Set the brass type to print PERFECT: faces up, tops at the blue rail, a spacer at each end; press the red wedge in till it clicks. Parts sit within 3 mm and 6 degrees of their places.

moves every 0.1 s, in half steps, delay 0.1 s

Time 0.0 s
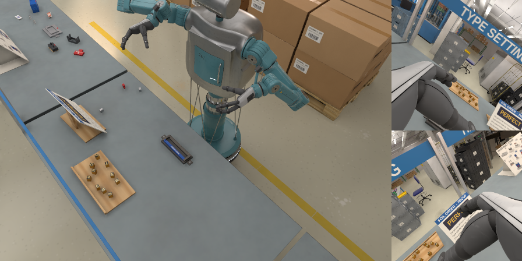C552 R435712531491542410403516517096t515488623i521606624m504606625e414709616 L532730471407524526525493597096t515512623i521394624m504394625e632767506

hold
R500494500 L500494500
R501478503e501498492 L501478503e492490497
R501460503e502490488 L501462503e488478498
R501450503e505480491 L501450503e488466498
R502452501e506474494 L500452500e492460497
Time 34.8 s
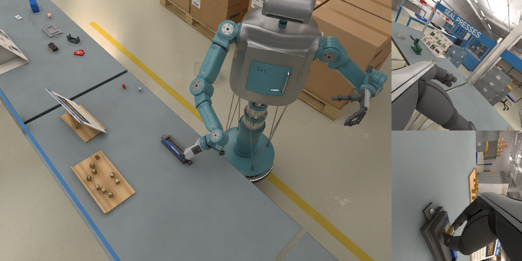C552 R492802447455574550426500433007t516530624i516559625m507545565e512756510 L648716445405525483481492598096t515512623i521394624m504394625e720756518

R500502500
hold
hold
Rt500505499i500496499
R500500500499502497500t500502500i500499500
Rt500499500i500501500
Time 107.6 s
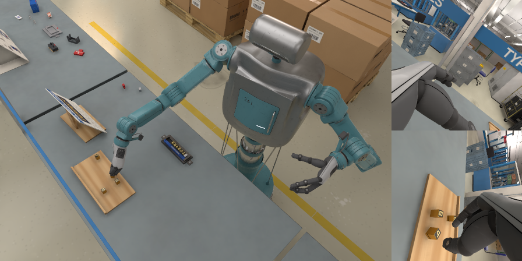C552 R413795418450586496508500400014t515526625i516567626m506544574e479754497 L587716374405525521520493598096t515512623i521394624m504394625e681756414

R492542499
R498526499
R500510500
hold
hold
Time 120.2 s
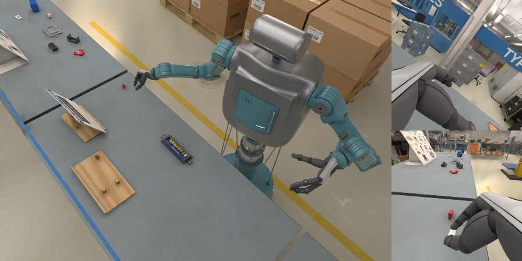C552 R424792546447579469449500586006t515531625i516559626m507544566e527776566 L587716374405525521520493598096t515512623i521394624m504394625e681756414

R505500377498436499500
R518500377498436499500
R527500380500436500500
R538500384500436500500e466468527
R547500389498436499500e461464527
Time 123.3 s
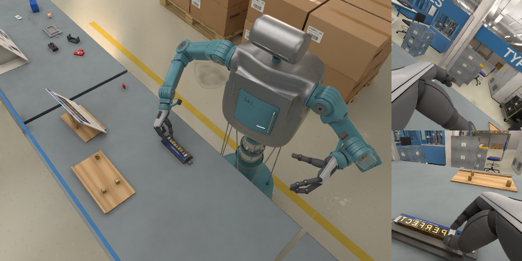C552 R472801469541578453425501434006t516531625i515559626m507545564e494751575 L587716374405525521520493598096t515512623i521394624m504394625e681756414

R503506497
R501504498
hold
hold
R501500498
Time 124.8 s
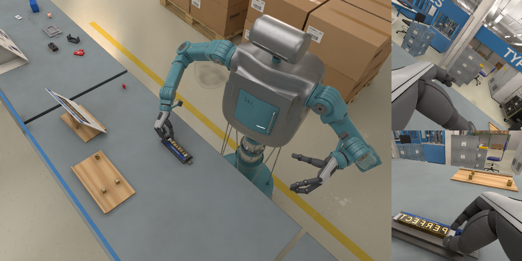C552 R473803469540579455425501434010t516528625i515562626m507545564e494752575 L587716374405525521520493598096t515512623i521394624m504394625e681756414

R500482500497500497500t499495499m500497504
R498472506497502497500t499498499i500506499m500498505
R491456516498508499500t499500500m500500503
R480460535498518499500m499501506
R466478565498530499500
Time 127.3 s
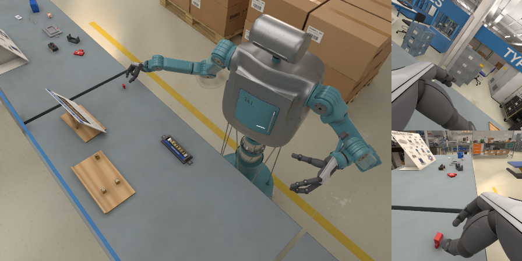C552 R410798571441574467452500587017t515524624i516569625m506543574e524775568 L587716374405525521520493598096t515512623i521394624m504394625e681756414

hold
hold
R490502492
R477506488e479496499
R464518482500498500500e468496494
R460532480500496500500
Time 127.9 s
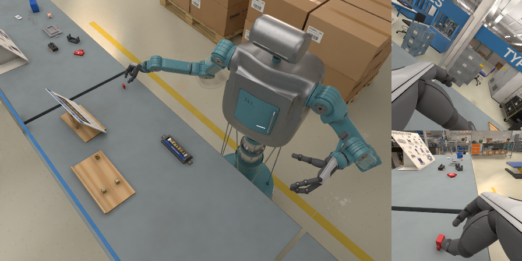C552 R408798570441574468452500588017t515524624i516569625m506543574e521775567 L587716374405524521520492598096t515512623i521394624m504394625e681756414

R473532485
R490524492
R499512497
hold
hold
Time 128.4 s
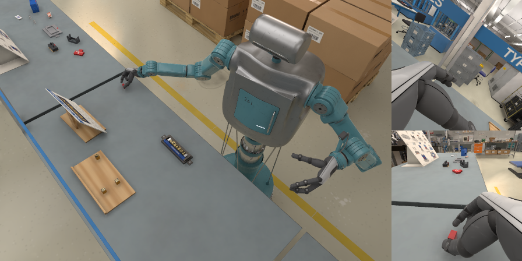C552 R402805567442574467450500587017t515524624i516569625m506543574e516775564 L587716374405525521520493598096t515512623i521394624m504394625e681756414

hold
R500502500t500505500i500495500
R499504502
R499506502
Rt500504500i500495500
R502502501t500504500i500495500
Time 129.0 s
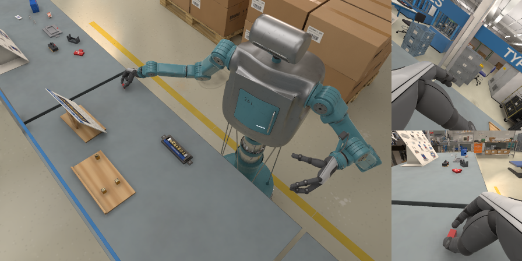C552 R402806568442574467450500587011t516528624i516565625m506543574e516775564 L587716374405525521520492598096t515512623i521394624m504394625e681756414

Ri500495500
R500500500t499504500i500495500
Rt499502499i500497499
Rt500506498i501494498m500500497
R500494500
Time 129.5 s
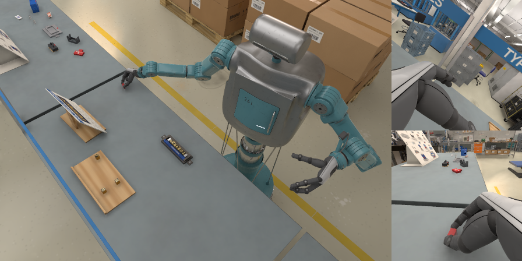C552 R402806568442574467450500587006t515531625i515561626m506543574e516775564 L587716374405524521520493598096t515512623i521394624m504394625e681756414

R500482500t501508498i501493498m500500497
R499460496500498500500m500500497
R499436489500496500500m500500497
R498434468499488502500m500500497
R496456435497474503500
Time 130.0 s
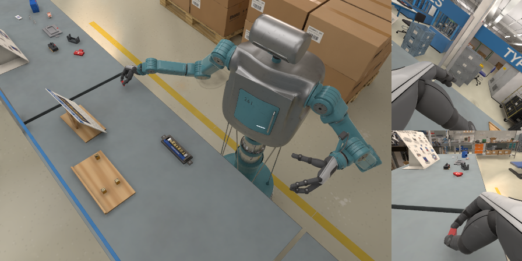C552 R402798567442574466449500586005t515531624i516560625m506544570e515774566 L587716374405525521520493598096t515512623i521394624m504394625e681756414

R499482403497460503500m500500497e498486518
R506494380496450505500e499484521
R516498368494446504500
R526502365492444504500m500501498
R536502367492442504500
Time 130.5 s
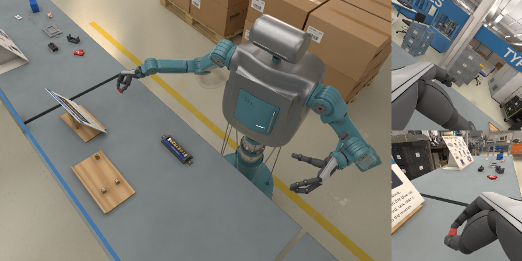C552 R404792540456571445422500563005t515531624i516560625m506544566e514770570 L587716374405525521520493598096t515512623i521394624m504394625e681756414

R547502372492442504500
R557500378491444503500e486468529
R569500382491444501500
R577502389491444501500
R585502396491442501500
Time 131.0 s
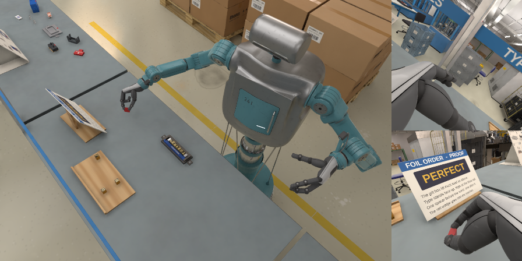C552 R419792506487566426401500517006t515532624i516560625m506545565e511764575 L587716374405525521520492598096t515512623i521394624m504394625e681756414

R592502406492442499500
R598500415492444497500
R606500423492444497500
R611500433491444497500
R606502447493446496500
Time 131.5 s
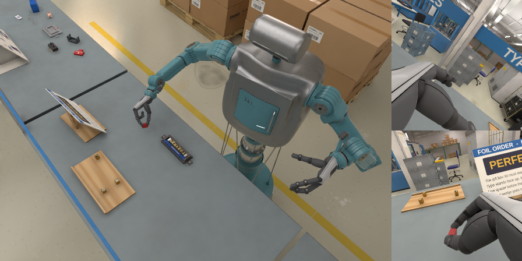C552 R445792482527561425406500467006t515532624i516560625m506545565e504755579 L587716374405525521520493598096t515512623i521394624m504394625e681756414

R598502459493450496500
R576510473494462498500
R547526484496478499500
R521534494499488497500
R507530498
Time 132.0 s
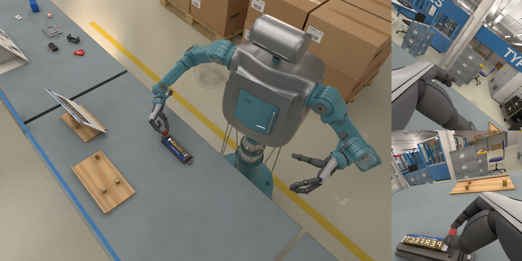C552 R468795473554557437424500435006t515532624i516560625m506545565e504759576 L587716374405525521520492598096t515512623i521394624m504394625e681756414

R500520500
R500510500
hold
hold
hold
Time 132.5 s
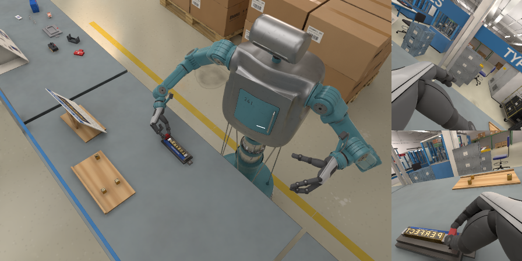C552 R469799473556556439426500433006t515532624i516560625m506545565e505762574 L587716374405525521520493598096t515512623i521394624m504394625e681756414

R500500500500502500500
R501504498501502498500
R501506498499502497500
R501508498
R500506500
R500504500
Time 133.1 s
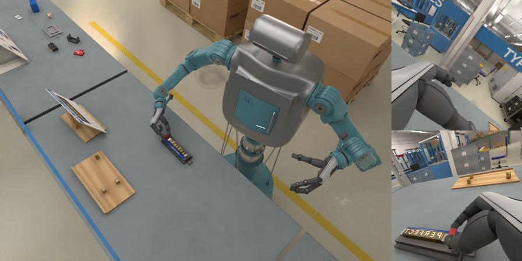C552 R469800472556555437425501434006t515532624i516560625m506545565e505763573 L587716374405525521520492598096t515512623i521394624m504394625e681756414

R498504499
hold
hold
R502502501
R503502503
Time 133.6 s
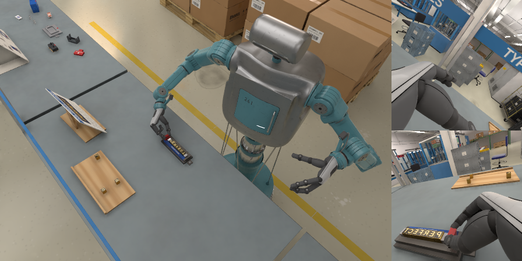C552 R469801472556555437425501434006t516531624i516560625m506545565e506763573 L587716374405524521520493598096t515512623i521394624m504394625e681756414

R501504503
R498502499
hold
R498500499505500504500
R501500496513500511500
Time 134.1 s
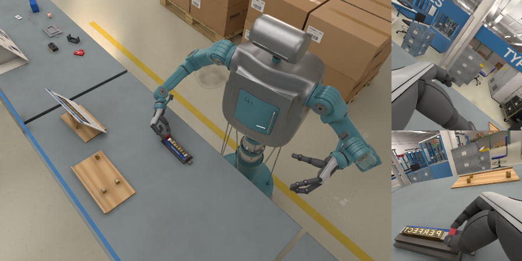C552 R469801473556555438425501434006t516531624i516560625m506545565e506763573 L587716374405524521520492598096t515512623i521394624m504394625e681756414

R504500495518500515500
R506500494518500516500
R506502494516500516500
R504502495515500513500
R501502496509500509500
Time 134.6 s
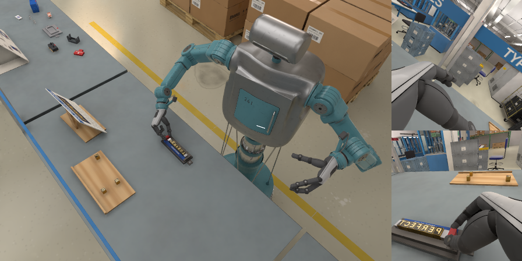C552 R470802472548569446425501434006t516531624i516560625m506545565e500756576 L587716374405525521520493598096t515512623i521394624m504394625e681756414

R501502498
hold
hold
R500500500502502501500t501505499i501495499
Rt500502500i500498500
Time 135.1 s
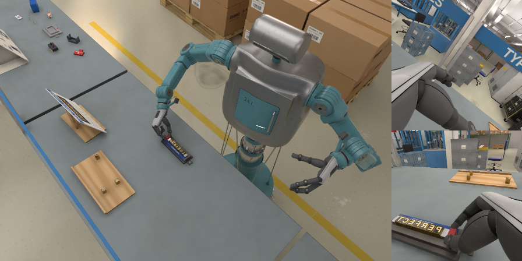C552 R470802471545573449425500434006t516531624i516560625m506545565e499755576 L587716374405525521520493598096t515512623i521394624m504394625e681756414

R500500500504500501500t500499500i500501500
Rt500499500
R501500498t500498500i500502500
R501498498t500498500i500503500
R500494500498500499500t500494500i500507500m500500501
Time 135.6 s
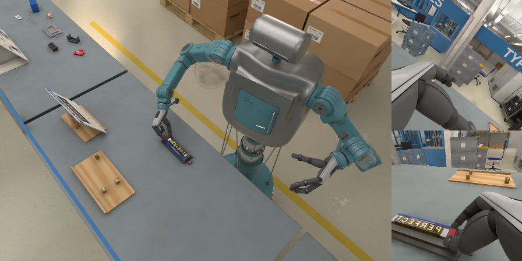C552 R470802471544575451425501434009t516529625i516561626m506545565e498755576 L587716374405525521520493598096t515512623i521394624m504394625e681756414

R499490502496500499500t500496500m500498504
R501484503t500498500m500499503
R505482504m500497505
R509486509m500499504
R514492515
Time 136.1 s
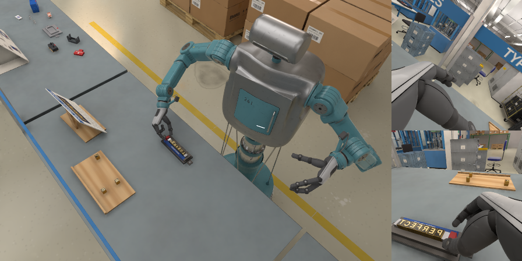C552 R471799472545574449425500434015t515525625i516568626m506543569e499754577 L587716374405525521520493598096t515512623i521394624m504394625e681756414

R515498518i499500500m500500502
R516502516m500500502
R511504510m500501502e505492510
R505506504e501494504
hold
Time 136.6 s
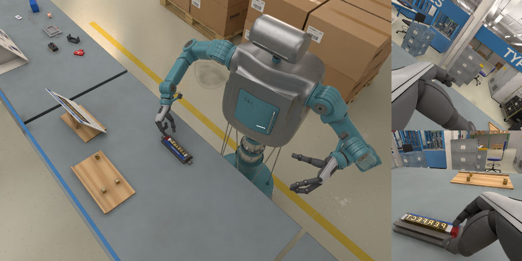C552 R474799476545574449425501434015t516525625i515569626m506542573e502752580 L587716374405524521520492598096t515512623i521394624m504394625e681756414

Rm500501501
hold
hold
R500502500
R499508502
R499514502
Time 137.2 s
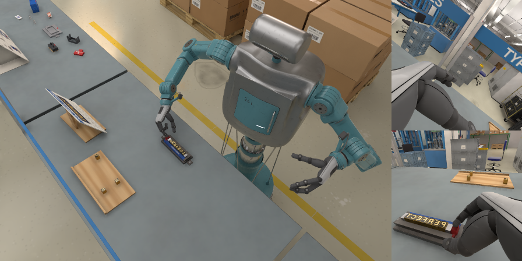C552 R474799476545574449425500434015t516525625i515569626m507544574e502752580 L587716374405525521520492598096t515512623i521394624m504394625e681756414

R499518502
R501522504
R501526504
R503530505
R504532506i498504500
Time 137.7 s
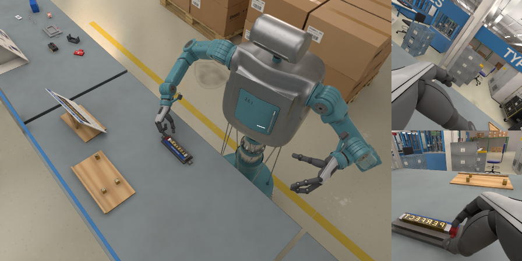C552 R473800475543573447424498435014t516525625i517566625m507544574e502753580 L587716374405524521520493598096t515512623i521394624m504394625e681756414

R504534506
R504534508i497505501
R504534508i496506502
R506534508i496508502
R506536508i495509502
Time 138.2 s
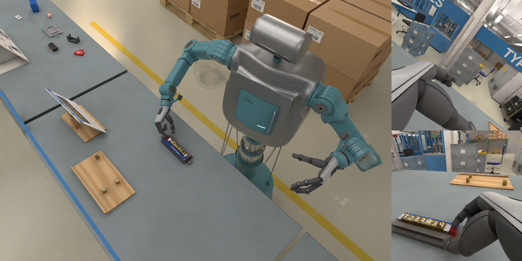C552 R473801475543573446424496435013t516525625i518564624m507544574e502753580 L587716374405524521520493598096t515512623i521394624m504394625e681756414

R506538508
Ri494510503
Ri494511503
Ri493512503
Ri493513502
Ri492514501
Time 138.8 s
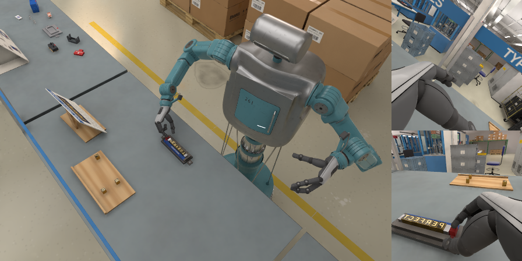C552 R473800475543572446424496435013t516525625i517564625m507544574e503753580 L588716375405524521520493598096t515512623i521394624m504394625e681756414

Ri492515501
R504536508i492516501
R503524509i491516501
R502498507i491517501
R500468506
R504430506
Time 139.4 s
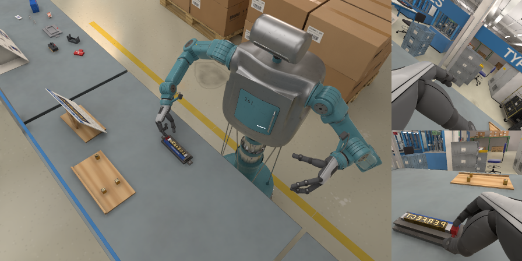C552 R474799476544574449425499434019t516525625i513576627m507544574e502752581 L587716374405524521520492598096t515512623i521394624m504394625e681756414

R519406513i500494499
R536408525501500498500i502488499
R546424534i502488499
R547452537
R542476531e561508520
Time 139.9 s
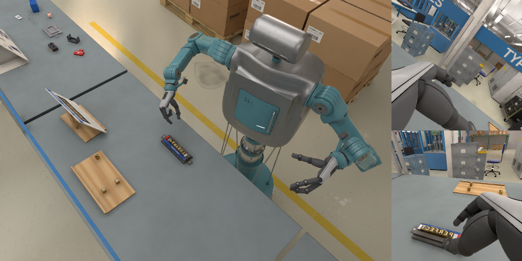C552 R481778482544574449424500435017t516525625i514571626m507544574e508746587 L587716374405524521520493598096t515512623i521394624m504394625e681756414

R529492520e548518508
R515498511e529516501
Re513508500
hold
hold
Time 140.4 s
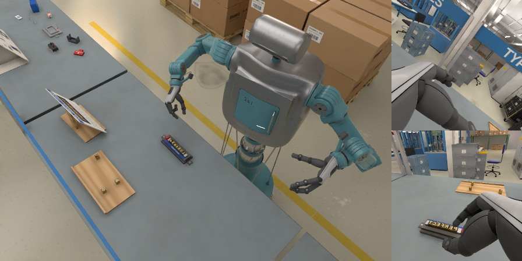C552 R487776486545573449424500434016t516525625i515569626m507544574e518748590 L587716374405525521520493598096t515512623i521394624m504394625e681756414

R500502500
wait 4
R502502501
hold
hold
hold
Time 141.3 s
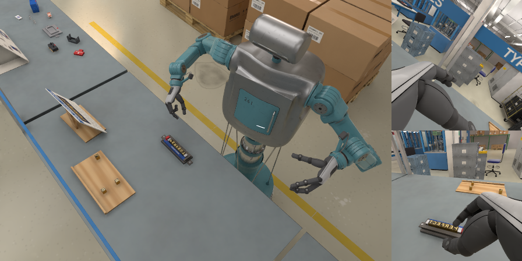C552 R487776486545573449425501434016t516525625i515569626m507544574e519748590 L587716374405525521520493598096t515512623i521394624m504394625e681756414

hold
hold
hold
hold
hold
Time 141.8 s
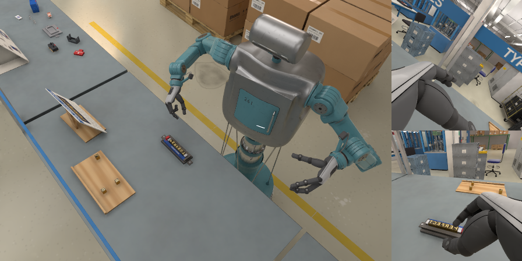C552 R487776486545573449425501434016t516525625i515569626m507544574e519748590 L587716374405525521520493598096t515512623i521394624m504394625e681756414

hold
hold
hold
hold
hold
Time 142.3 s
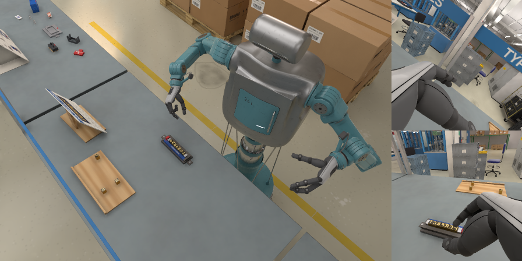C552 R487776486545573449425501434016t516525625i515569626m507544574e519748590 L587716374405525521520493598096t515512623i521394624m504394625e681756414

done
